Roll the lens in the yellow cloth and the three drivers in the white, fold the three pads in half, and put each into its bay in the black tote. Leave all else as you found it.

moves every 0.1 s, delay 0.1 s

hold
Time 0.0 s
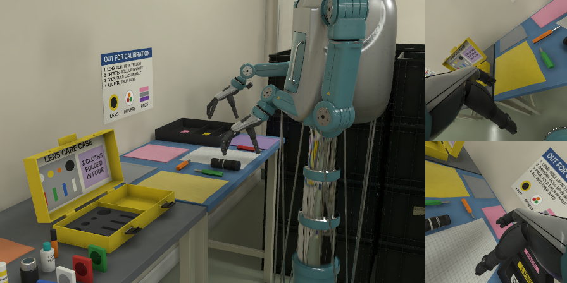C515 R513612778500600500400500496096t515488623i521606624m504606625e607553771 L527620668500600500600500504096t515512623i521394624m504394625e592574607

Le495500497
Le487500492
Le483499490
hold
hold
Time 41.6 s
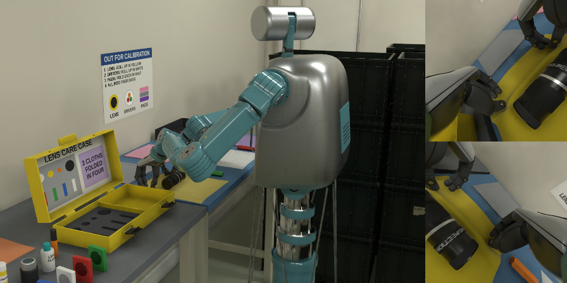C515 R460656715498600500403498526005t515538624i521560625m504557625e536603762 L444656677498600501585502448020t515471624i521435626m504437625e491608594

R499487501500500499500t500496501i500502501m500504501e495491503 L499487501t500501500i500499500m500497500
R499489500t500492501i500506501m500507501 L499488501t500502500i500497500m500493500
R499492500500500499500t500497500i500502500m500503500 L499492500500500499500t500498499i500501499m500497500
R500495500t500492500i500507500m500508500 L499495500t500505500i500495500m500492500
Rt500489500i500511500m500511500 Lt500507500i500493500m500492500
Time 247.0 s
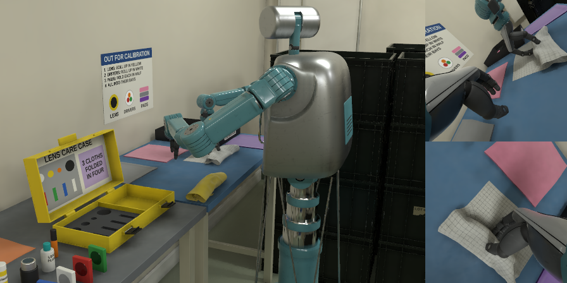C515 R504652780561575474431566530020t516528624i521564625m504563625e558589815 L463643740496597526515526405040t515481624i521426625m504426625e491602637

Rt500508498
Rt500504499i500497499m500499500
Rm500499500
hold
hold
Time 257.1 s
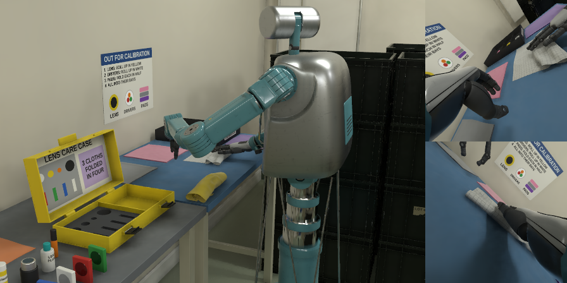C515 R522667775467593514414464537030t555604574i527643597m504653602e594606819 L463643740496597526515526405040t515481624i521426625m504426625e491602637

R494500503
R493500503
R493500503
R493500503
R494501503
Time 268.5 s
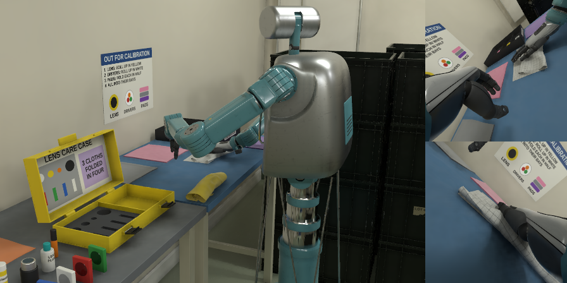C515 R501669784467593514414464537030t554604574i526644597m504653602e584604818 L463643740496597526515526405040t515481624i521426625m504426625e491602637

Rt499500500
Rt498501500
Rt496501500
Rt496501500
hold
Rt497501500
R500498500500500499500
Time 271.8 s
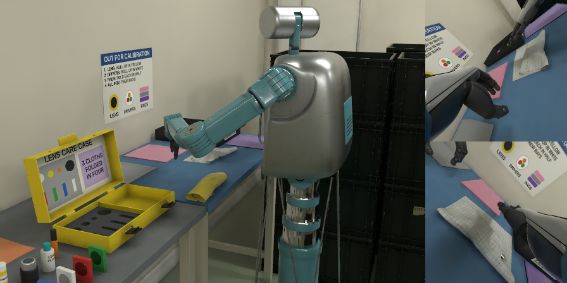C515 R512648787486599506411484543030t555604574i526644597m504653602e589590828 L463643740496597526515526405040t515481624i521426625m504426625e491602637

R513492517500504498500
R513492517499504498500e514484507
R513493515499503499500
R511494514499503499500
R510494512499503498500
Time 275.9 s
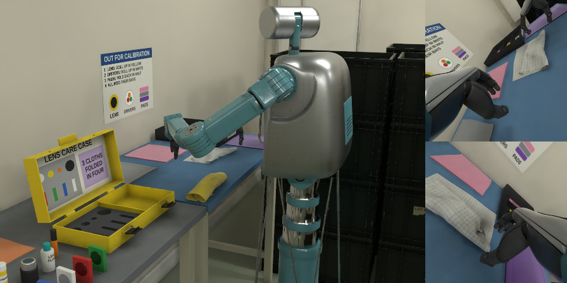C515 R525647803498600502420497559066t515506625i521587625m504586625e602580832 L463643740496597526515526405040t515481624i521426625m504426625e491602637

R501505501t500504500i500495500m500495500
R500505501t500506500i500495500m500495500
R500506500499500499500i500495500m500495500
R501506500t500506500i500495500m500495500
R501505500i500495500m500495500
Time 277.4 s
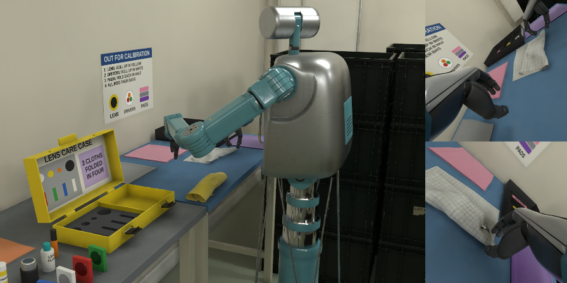C515 R526651803500600500420500560034t515522625i521571625m504572625e601581832 L463643740496597526515526405040t515481624i521426625m504426625e491602637

R499506500
R499507500
R500507500
R500506499
R499505500
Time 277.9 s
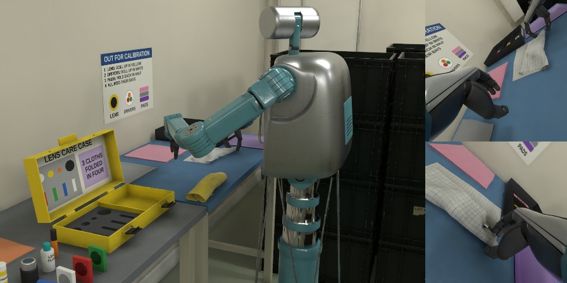C515 R525655803500600500420500560037t515521625i521572625m504572625e600583831 L463643740496597526515526405040t515481624i521426625m504426625e491602637

R499503500
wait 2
R500500500t500501500
Rt500505499i500498500m500499500
Rt500503500m500498500
Rt500503500i500499500m500499500
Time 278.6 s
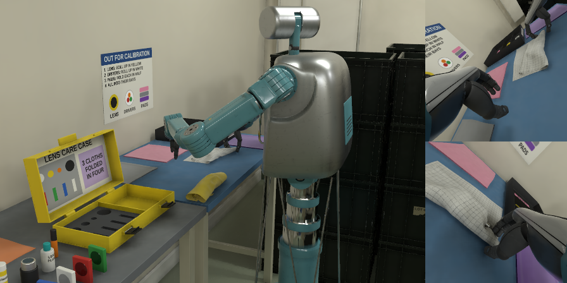C515 R525656803500600500420500560035t515522624i521572625m504572625e600584831 L463643740496597526515526405040t515481624i521426625m504426625e491602637

Rt500508498i500495499m500498499
Rt500501500i500499500m500500501
Rt500505499i500496500m500498500
Rt500498501i500500501m500499501
Rt500501501i500497500m500495500
Rt500507499i500495499m500496499
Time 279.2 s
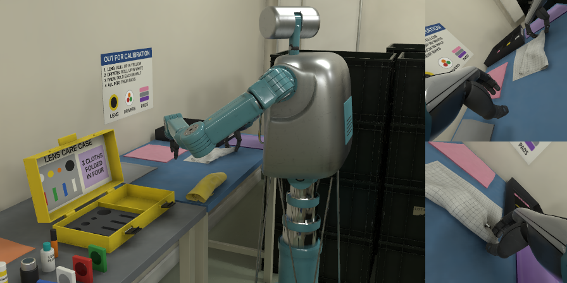C515 R525656803500600500420500560026t515528624i521568625m504569625e600584831 L463643740496597526515526405040t515481624i521426625m504426625e491602637

Rt502519494i500487496m500493497
R500500499t503527490i499483494m500491497
hold
Ri499491497m500495499
Rt502513494i500489496m500497499
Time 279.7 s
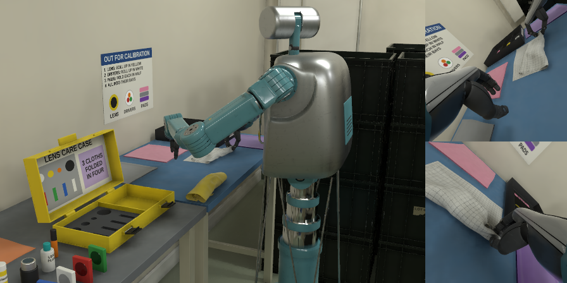C515 R525656803500600500420500560000t516544620i520557623m504559622e600584831 L463643740496597526515526405040t515481624i521426625m504426625e491602637

Rt502514494i500488496m500497499
R501500500t502515494i500487496m500496500
hold
Rt502516493i499486495m500495499
Rt502517492i499485494m500495498
Ri499484494
Rm501495498
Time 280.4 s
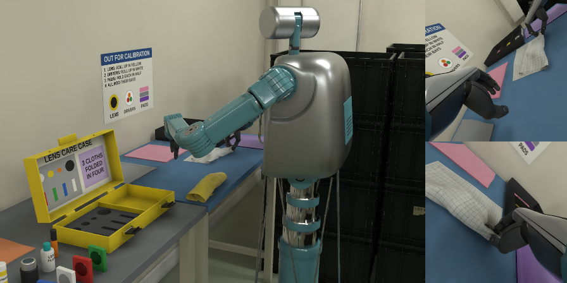C515 R525656802500600500420500560000t516545621i521557624m504556623e600584831 L463643740496597526515526405040t515481624i521426625m504426625e491602637

Rt502517492
Rt502518492
Rm500495498
Ri497484493
R499499501499499499500
R497497501498498497500t502518491m500494497
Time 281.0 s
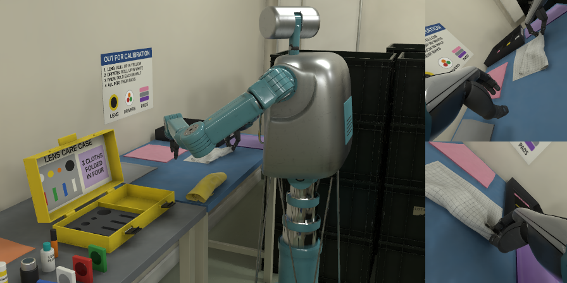C515 R525656803500600500420500560000t516545621i523556625m504556624e600584831 L463643740496597526515526405040t515481624i521426625m504426625e491602637

R496496502497498496500i498483493
R496496502497498496500
R495496503497497495500
R495496504496496494500
R494497503496496494500
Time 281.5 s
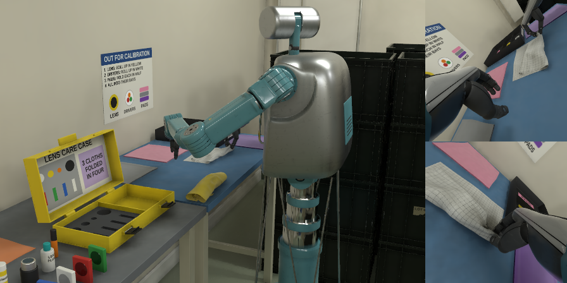C515 R524654803507600496418508557000t515545621i520557625m504555623e599582832 L463643740496597526515526405040t515481624i521426625m504426625e491602637

R494497503496497495500e492494501
R494498502497497495500
R493499503497496494500
R493499503497496494500
R493499503496496495500t503519491
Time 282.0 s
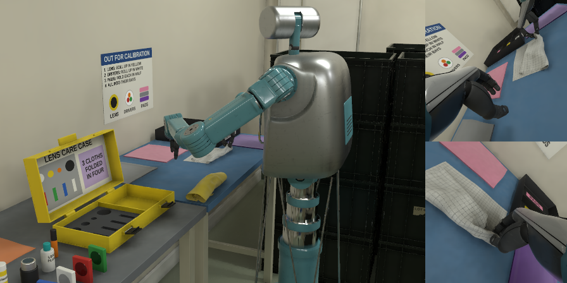C515 R521653805518598490416521550000t515545621i520557625m504555623e595579832 L463643740496597526515526405040t515481624i521426625m504426625e491602637

R492499503496496494500
R492499503497496494500m501494498
R492499503498496494500i500482492
R492500503497496495500
R492500503497496495500
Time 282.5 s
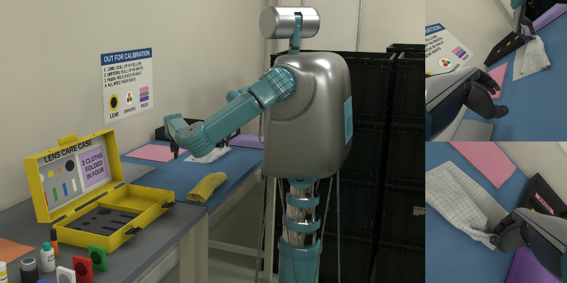C515 R517652806530594486416533542000t515545621i521557625m505554624e589579832 L463643740496597526515526405040t515481624i521426625m504426625e491602637

R492500503498496494500t502519491i496483493
R492500502498495494500i495484493
R492501502498495494500m500494497
R492501502498495494500i496483492
R492502502498495494500t503519491
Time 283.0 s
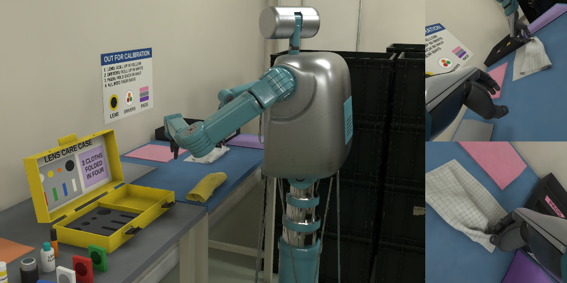C515 R513652807541590484417544533000t515546621i522556625m505554624e581580830 L463643740496597526515526405040t515481624i521426625m504426625e491602637

R492502501498495494500i498482492
R492502501498495494500
R492502501498496494500
R494502501499496495500
R495502500499497496500
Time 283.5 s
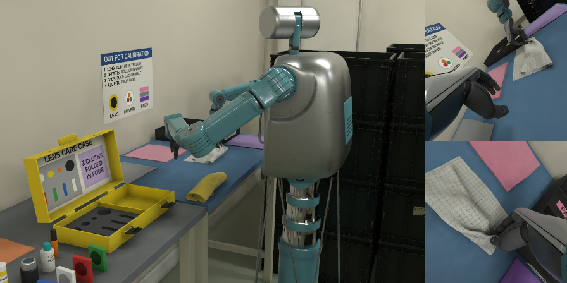C515 R510653808553584485420555524000t513546622i517557625m504554624e573581827 L463643740496597526515526405040t515481624i521426625m504426625e491602637

R496502500499498497500
hold
R500500500500499500500
hold
hold
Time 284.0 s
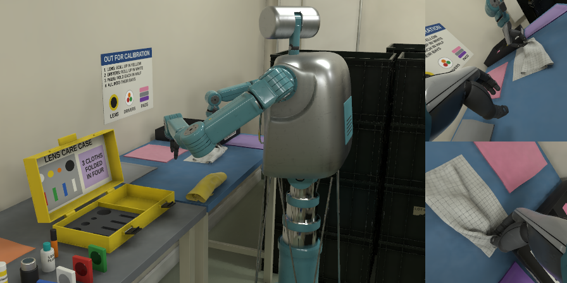C515 R508654808557581486421559520000t513546622i517557625m504554624e569582825 L463643740496597526515526405040t515481624i521426625m504426625e491602637

R499500500500500501500
R498500501501500503500t504513494i503485494m501496498
R497500501501500504500t502500500i503494498m500501500
R497500501501500505500t501490502i503501500m500505501
R497500501501500506500t500488503i501503500m500506501
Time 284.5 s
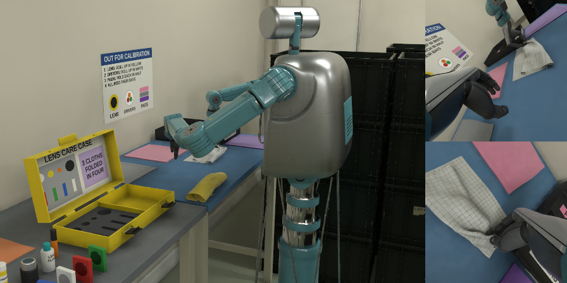C515 R508654808554583487419556520000t515545622i521556625m504554624e570582825 L463643740496597526515526405040t515481624i521426625m504426625e491602637

R497500501501500506500t500488502i500504500
R497500502502500505500i500505500m500504500e504496503
R496499502502500505500t500497500m500502500
R496499501501500505500t500498500i500503500m500503500
R497499501501500505500i500503500m500503500
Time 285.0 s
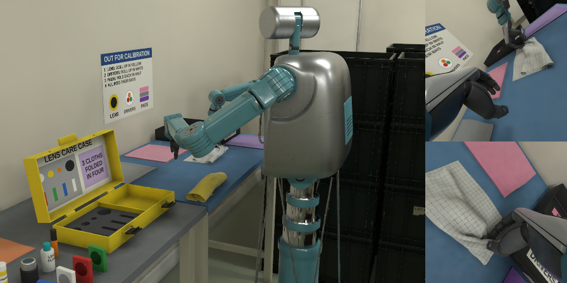C515 R505654809545589489414546521015t515532624i521561625m504561625e573581827 L463643740496597526515526405040t515481624i521426625m504426625e491602637

R497499502501500505500t500498500
R498498501501500506500
R499497500501501507500
R500495500502501507500
R500492499502501508500
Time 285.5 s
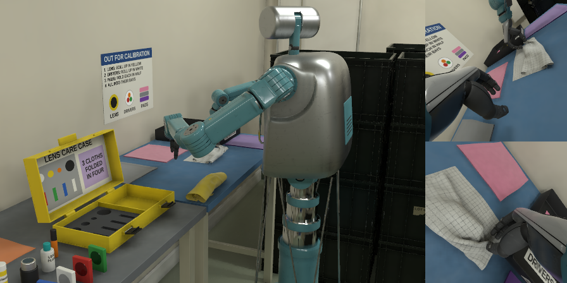C515 R504653810535593491410537523020t515530624i521564625m504564625e577581828 L463643740496597526515526405040t515481624i521426625m504426625e491602637

R500489498502502508500
R500488498502502508500
R501488498502502509500
R501491497502502509500
R500493496503502508500t500498500i500502500m500502500
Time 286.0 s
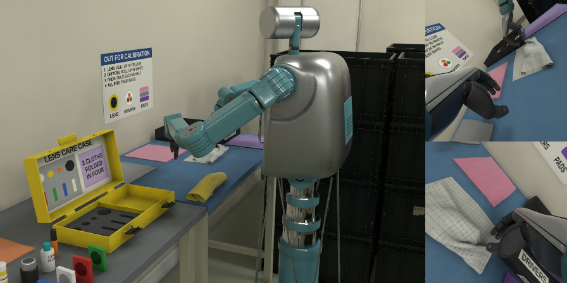C515 R503648809520598494406521527020t515530624i521564625m504564625e583579831 L463643740496597526515526405040t515481624i521426625m504426625e491602637

R501496495503503507500
R503498492502503507500t500497500i500503500m500503500
R505499488502503508500m500503500
R507499486503503508500t501497500i500503500m500503500
R509499484503503507500t501496500i500504500m500504500
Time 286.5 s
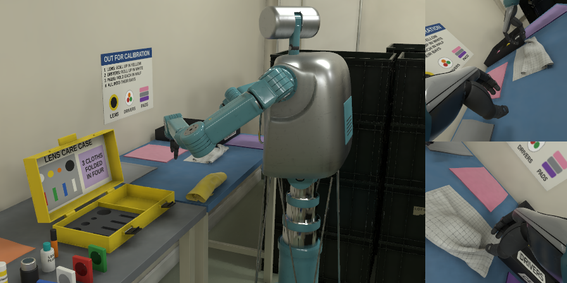C515 R504645805506600498406506532025t515527624i521567625m504567625e588580831 L463643740496597526515526405040t515481624i521426625m504426625e491602637

R510499482502503507500
R510499482502503507500t500496500i500504500m500504500
R509500484502503505500
R507501487502502504500t500496500i500503500m500503500
R505501490501502503500
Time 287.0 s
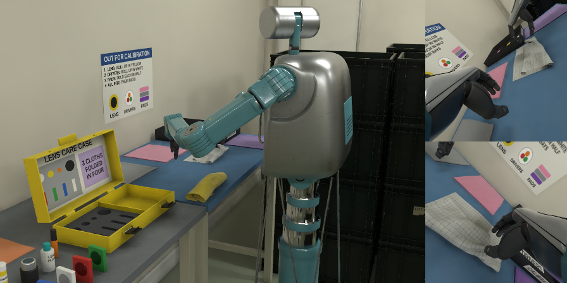C515 R508645797493600503408492538036t515522624i521572625m504572625e592584830 L463643740496597526515526405040t515481624i521426625m504426625e491602637

R503500495
hold
hold
Ri500501500
R500500500t515505501i500512501m500505502
Rt541527493i502532497m500521503
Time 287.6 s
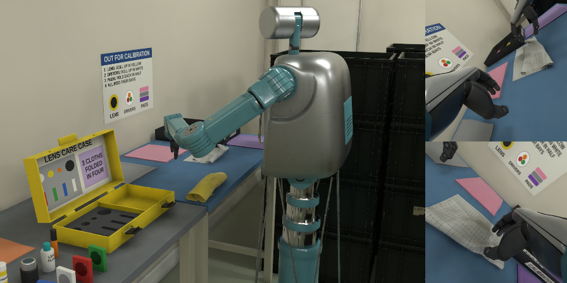C515 R510645794490599504409490539041t516519624i521575625m504574625e592585830 L463643740496597526515526405040t515481624i521426625m504426625e491602637

Rt551548477i504554483m500555495
Rt536563461i505551477m500568479
Rt501563455i504536476m500552476
Rt486542468m500525482
Rt487518486m500509491
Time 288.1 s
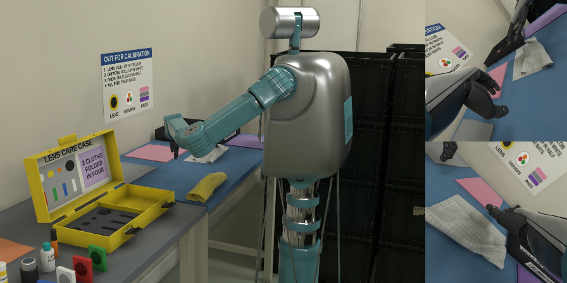C515 R509645794490599504409490539036t568593581i526639602m504648608e592585830 L463643740496597526515526405040t515481624i521426625m504426625e491602637

Rt492505498i500503497
R501501500
R503503498501500501500
R505505496501500502500i500501498e502501500
R507506495502500504500e503502499
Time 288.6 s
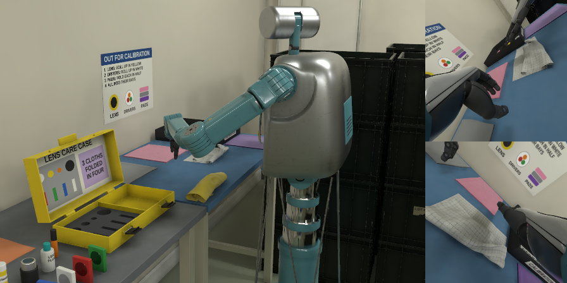C515 R510646793489599505409488539030t556604575i527644597m504653602e592586830 L463643740496597526515526405040t515481624i521426625m504426625e491602637

R508508495502500505500
R509510494502500504500i500501498
R510511493502500504500
R509511493502500505500
R508511494502500505500
